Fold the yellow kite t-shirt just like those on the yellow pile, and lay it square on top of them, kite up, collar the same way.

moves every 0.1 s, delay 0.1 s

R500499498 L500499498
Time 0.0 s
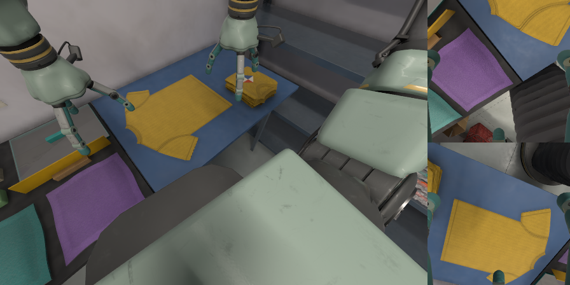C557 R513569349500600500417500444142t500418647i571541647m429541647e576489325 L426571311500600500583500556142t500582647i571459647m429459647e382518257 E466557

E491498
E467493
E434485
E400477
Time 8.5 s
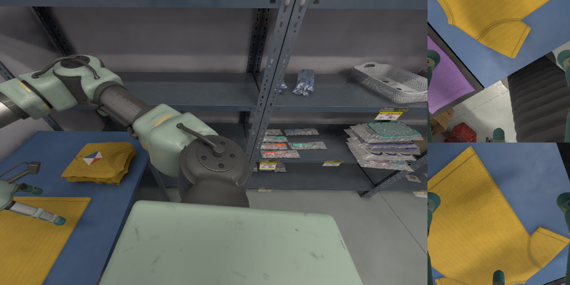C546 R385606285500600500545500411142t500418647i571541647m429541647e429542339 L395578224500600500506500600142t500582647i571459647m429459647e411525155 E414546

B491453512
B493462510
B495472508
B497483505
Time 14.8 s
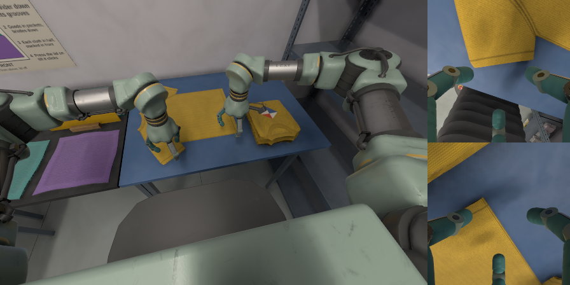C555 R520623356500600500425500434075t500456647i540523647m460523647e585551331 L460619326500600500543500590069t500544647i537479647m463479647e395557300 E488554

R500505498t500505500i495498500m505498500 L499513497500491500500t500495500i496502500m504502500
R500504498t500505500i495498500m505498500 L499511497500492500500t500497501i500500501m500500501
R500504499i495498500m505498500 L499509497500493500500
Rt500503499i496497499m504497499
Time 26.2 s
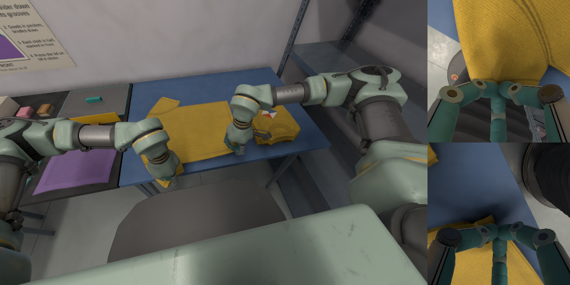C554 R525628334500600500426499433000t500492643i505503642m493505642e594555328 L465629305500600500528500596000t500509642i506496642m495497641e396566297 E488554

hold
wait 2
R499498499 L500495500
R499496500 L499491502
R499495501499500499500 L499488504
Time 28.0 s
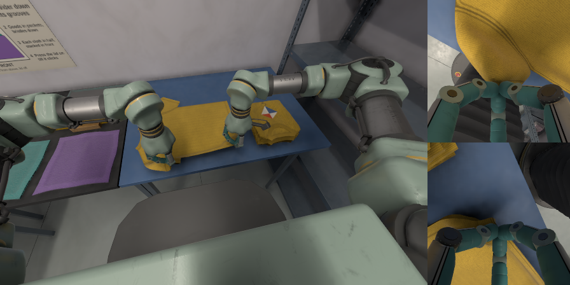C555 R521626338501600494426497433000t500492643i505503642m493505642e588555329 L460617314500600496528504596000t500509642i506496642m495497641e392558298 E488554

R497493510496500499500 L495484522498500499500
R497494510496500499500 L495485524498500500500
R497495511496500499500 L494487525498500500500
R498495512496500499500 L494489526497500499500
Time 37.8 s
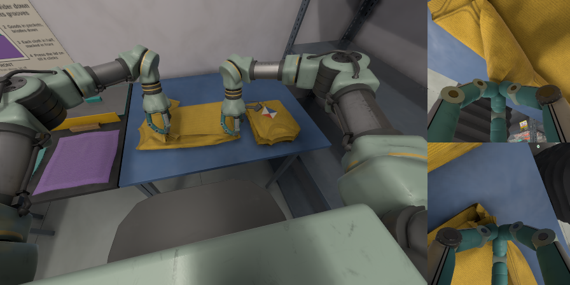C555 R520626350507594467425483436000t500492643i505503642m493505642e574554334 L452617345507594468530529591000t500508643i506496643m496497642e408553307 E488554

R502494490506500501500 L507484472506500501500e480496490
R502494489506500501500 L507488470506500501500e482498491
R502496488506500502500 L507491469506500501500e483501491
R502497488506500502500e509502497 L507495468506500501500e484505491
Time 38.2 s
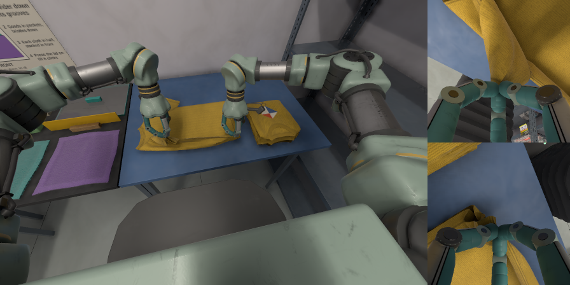C555 R521625348506596473425486435000t500492643i505503642m493505642e579553333 L454612337505596474529524593000t500508643i506496643m496497642e400551304 E488554

R502499488506500502500e512498496 L507498468506500501500
R502499488507500501500 L507502468506500501500
R502500488507500501500 L508504469506500501500
R502501488506500501500 L507507470506500501500
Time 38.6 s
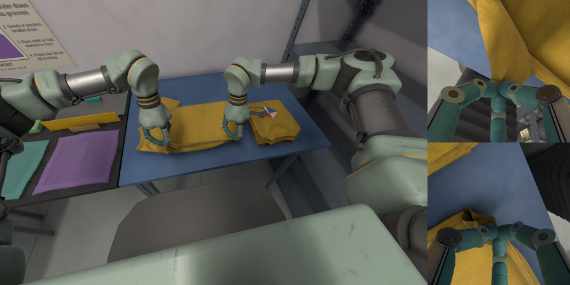C555 R521624344504598481425490434000t500492643i505503642m493505642e583552331 L457612327504598481529517594000t500509643i506496643m496497642e395552301 E488554

R502502489506500501500 L507510471506500501500
R502503490506500502500 L506512472505500501500
R502503490506500502500 L505513474505500501500
R502503491506500501500 L505515476505500501500
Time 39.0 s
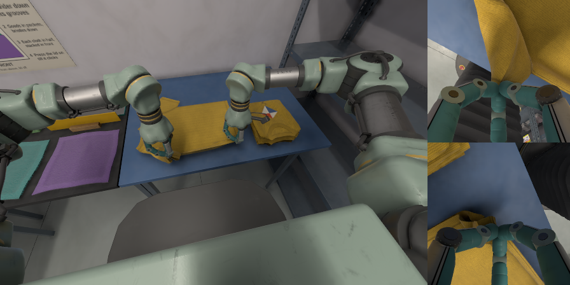C555 R522625341502599488425494434000t500492643i505503642m493505642e586552330 L459615318503599488529511595000t500509643i506496643m496497642e393555299 E488554

R502503491505500501500 L505515478505500501500
R502503491505500501500 L504515480505500501500
R502503492505500501500i478487482 L503515482505500501500
R501503493504500501500 L503515483505500501500
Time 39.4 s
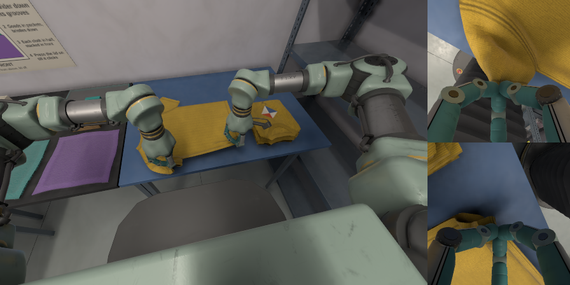C555 R522627339501600494425496433000t500492643i505503642m493505642e589553329 L460620312501600493529506596000t500509643i506496643m496497642e392559298 E488554

R501503494504500501500 L503514485505500501500
R501503494504500501500 L503512486504500501500
R501502495t500519488 L502510488503500500500
L502506491502500500500
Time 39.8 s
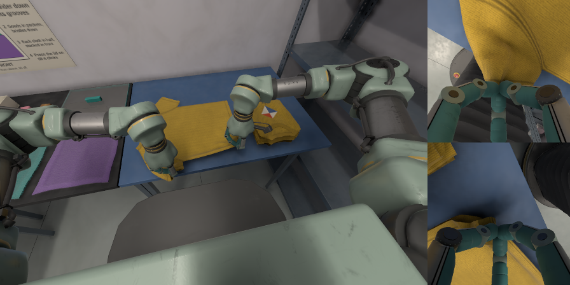C554 R526625338500600498426498433000t500492643i505503642m494506642e594551329 L464622308500600498528502596000t500509643i506496643m496497642e395560298 E488554

R500500497501500500500 L501503495
hold
hold
Rm523485481
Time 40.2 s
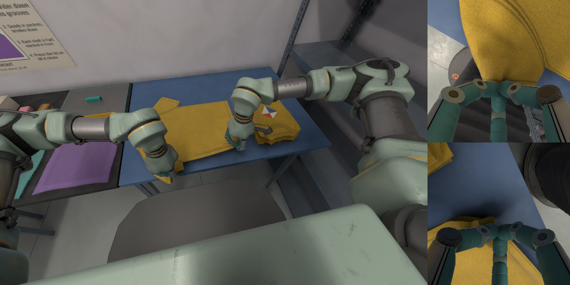C554 R526626337500600499426499433000t500492643i505503642m494506642e594552328 L465623306500600499528500596000t500509643i506496643m496497642e395561298 E488554

hold
hold
hold
L500499500
hold
hold
L500499500
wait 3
R500498500 L499496501
R500497501499500500500 L498493503499500500500
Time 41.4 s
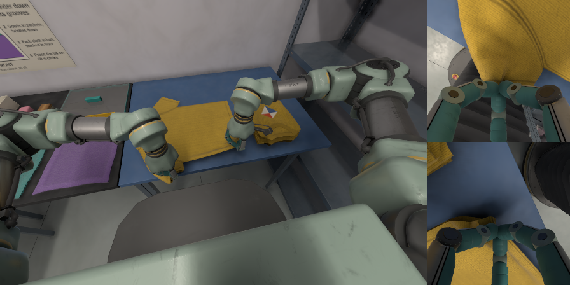C554 R526626337500600499426499433000t500492643i505503642m494506643e594552328 L465624307500600499528500596000t500509643i506496643m496497642e395561298 E488554

R499496502498500500500 L497490506498500500500
R499495503497500499500 L497488507
R499495504497500499500 L497487509497500499500
R499495503497500499500 L497486509497500499500
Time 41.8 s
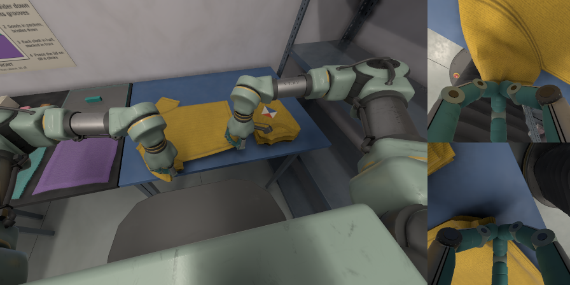C554 R526625338500600497426498433000t500492643i505503642m494506643e594551329 L464621308500600498528502596000t500509643i506496643m496497642e395560298 E488554

R499495504497500499500 L496486511497500499500
R499495504497500499500 L496485511497500499500
R499494505496500499500 L496485512496500499500
R499494505496500499500 L496485514496500499500
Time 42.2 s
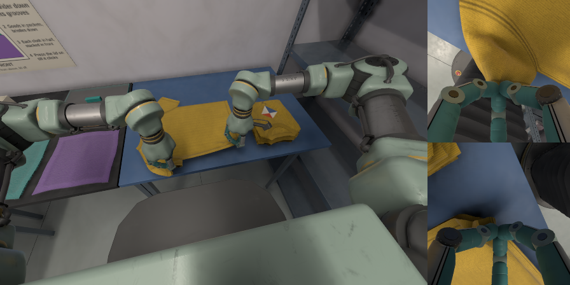C555 R523627339501600494425497433000t500492643i505503642m494506643e589553329 L460621311501600495528505596000t500509643i506496643m496497642e391560298 E488554

R499495505496500499500 L495485515496500499500
R499495506496500499500 L495486516496500499500
R498496506495500499500 L494486517496500500500
R498496507495500499500 L494487519496500500500
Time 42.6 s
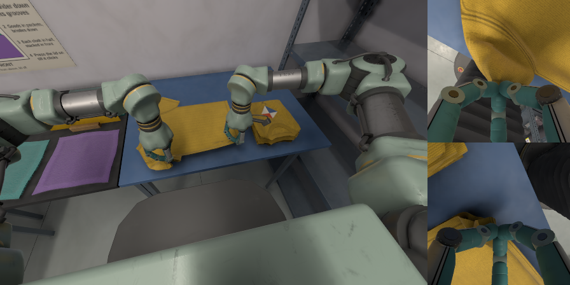C555 R522625341502599489425494434000t500492643i505503642m494506643e587552329 L458616316503599490528509595000t500509643i506496643m496497642e391556298 E488554

R498497507495500499500 L494489520496500499500
R499497508495500499500 L494490521496500499500
R499497507495500499500 L493492522496500499500
R498497508495500499500 L493493523495500499500
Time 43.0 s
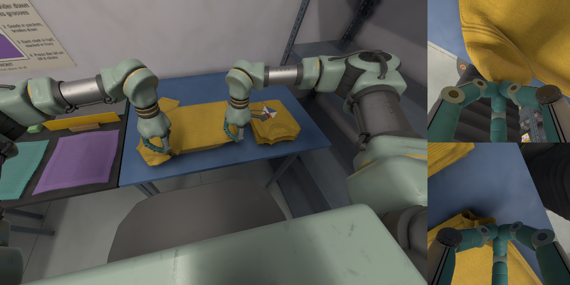C555 R522625343503599483425491434000t500492643i505503642m494506643e585552331 L457612323503599485529514595000t500509643i506496643m496497642e392553299 E488554

R498498508495500499500 L493495524495500499500
R498499508495500499500 L493497525496500499500
R498499508496500499500 L493499525496500499500
R498499508496500499500 L493501525496500499500
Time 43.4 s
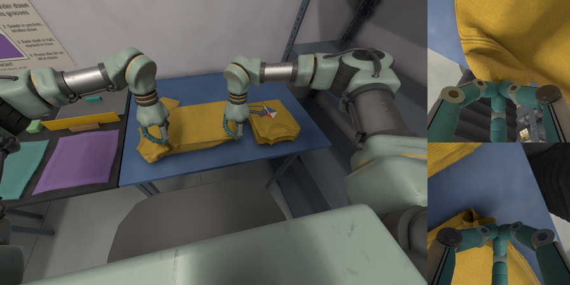C555 R521624346504597478425488435000t500492643i505503642m494506643e582552332 L455611331504598479529519594000t500509643i506496643m496497642e395550301 E488554

R498500509495500499500 L493503524496500499500
R498501508495500499500 L494504524496500499500
R498501508495500499500 L494506523496500499500
R499502507495500499500 L494508522496500499500
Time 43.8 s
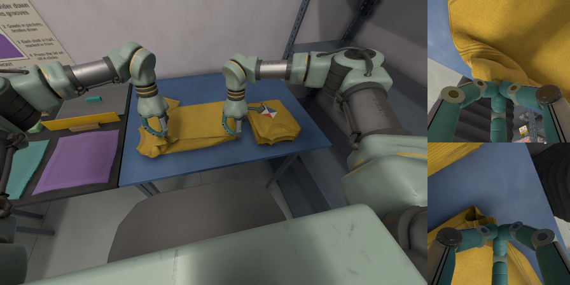C555 R521624348505596473425486435000t500492643i505503642m494506643e578552333 L453612338505597475529522593000t500509643i506496643m496497642e400550303 E488554

R499502507495500499500 L494510521496500499500
R499503506495500499500 L495511520496500499500
R499503506496500499500 L496512518496500499500
R499503505496500499500 L496513517496500500500
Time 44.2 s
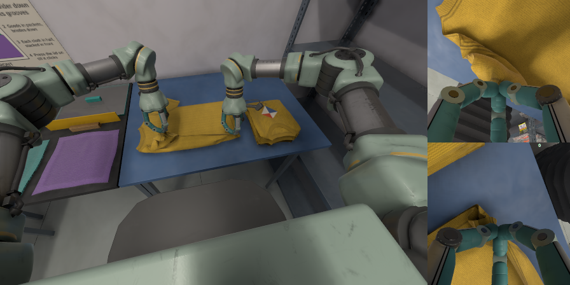C555 R521625351506594468425483436000t500492643i505503642m494506643e574552334 L451615345506595470529527592000t500509643i506496643m496497642e406550306 E488554

R499504505496499499500 L496514515496500500500
R499504504496500499500 L497515513496500500500
R499504504496500499500 L497515511496500499500
R499504503496500499500 L497515510497500499500
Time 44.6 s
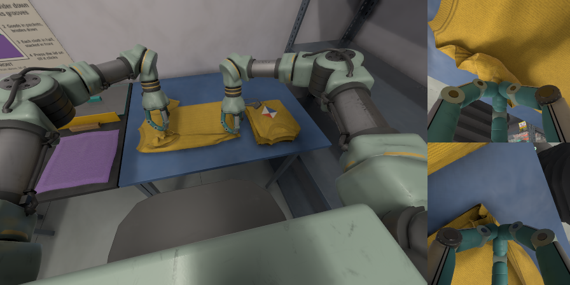C555 R520627353508592462425480437000t500492643i505503642m494506643e570553335 L449620351507593465529532590000t500508643i506496643m496499641e413553310 E488554

R499504503496500499500 L497514509497500499500
R499504502496500499500 L498514508497500499500
R499503502497500499500 L498513506497500500500
R500503502497500499500 L499512505498500500500
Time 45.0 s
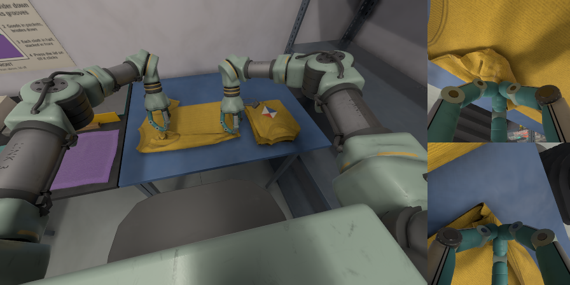C555 R520629354508591459425478438000t500492643i505503642m494506643e567554335 L449624354508592461530535589000t500508643i506496643m496499641e421556312 E488554

R500503501 L499512504498500500500
R500503501498500499500 L499510503
L499506501499500500500
hold
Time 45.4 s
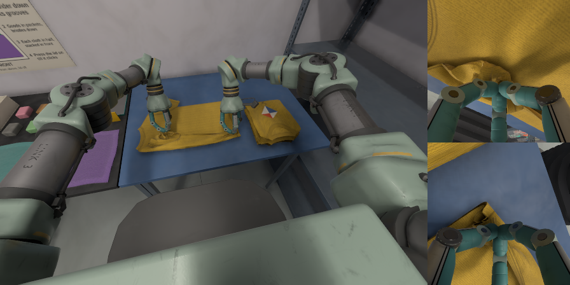C555 R520630355509589455424477439000t500492643i505503642m494506643e564556336 L448629357508591458530538588000t500508643i506496643m496499641e429560313 E488554

hold
L500499496500500500500
hold
hold
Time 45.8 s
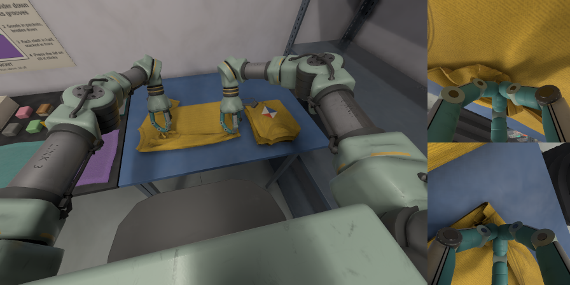C555 R520631355510589455424477439000t500492643i505503642m494506643e563556336 L448630358508590458530538588000t500508643i506496643m496499641e432561314 E488554

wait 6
L500498496
L501498497501500500500
R500498499499500500500 L502498498502500500500
L503498499503500500500
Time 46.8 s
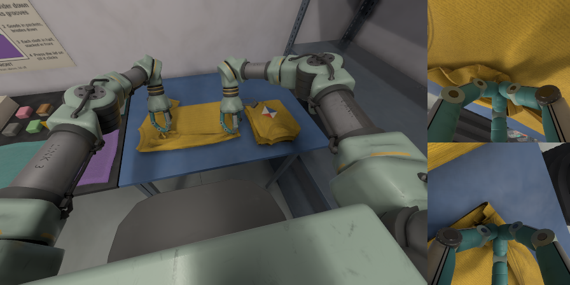C555 R520631356510589455424477439000t500492643i505503642m494506643e563556336 L448630358508590458530538588000t500508643i506496643m496499641e433562314 E488554

L502498499504500500500
L503498499
R501499499 L503498499503500500500
hold
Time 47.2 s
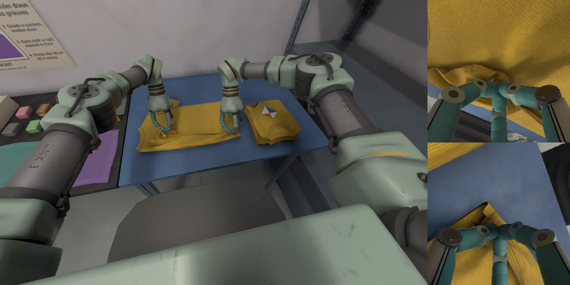C555 R520630356510588454424476439000t500492643i505503642m494506643e563556336 L449630359508592461530535589000t500508643i506496643m496499641e430561314 E488554

R501498499t500513492i484491488m517488488 L502498498502500500500t500487492i483511487m515508489
Rt500501499i499499498m502497498 L500498497t500500499i497502498m500499500
R500497499t500492503i509506504m492503504 L500497497t500509503i508496503m490493505
Rt500490503i512507504m489504504 Lt500511503i510495503m487491505
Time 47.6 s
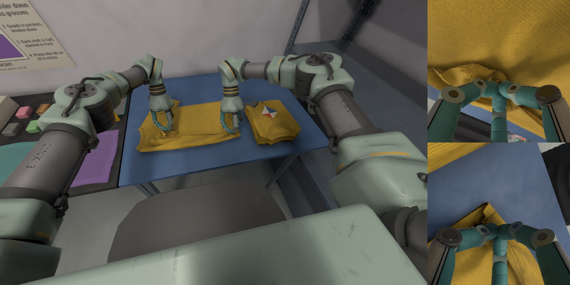C555 R520630356509588454424476439000t500491644i505503642m494505643e563556336 L450630360508592463530533589000t500509643i507496643m496499642e429560313 E488554

R500497498t500489503i512508504m488505504 L500497497t500511503i511494503m487492504
R500497498t500494501i506504502m494503501 L500497496t500505501i507496502m493496502
R500497498t500496500i504503500m495503500 L500496496t500504500i505497500m495497500
Rt500497500i503502500 Lt500503500i504498500m496498500
